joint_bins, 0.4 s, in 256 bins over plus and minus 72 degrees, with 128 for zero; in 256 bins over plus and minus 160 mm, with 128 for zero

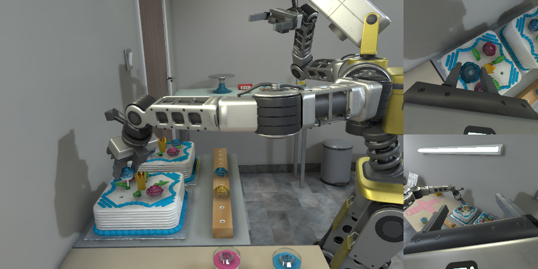R joints 81 47 -24 133 -98 64 19, 353 -71 1360, 57 82 -9, 80 -53 27, 110. L joints 96 60 -100 66 -74 56 -22, 605 420 1007, 50 -22 -84, -40 -92 0, 43. Torso joints 429. Base. Camera 114 1044 1344, 38 -87 -31, -92 -38 -5

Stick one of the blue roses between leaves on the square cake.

128 128 128 128 128 128 128 255 118 115 134 103 140 131 102 93 128 128 128 128
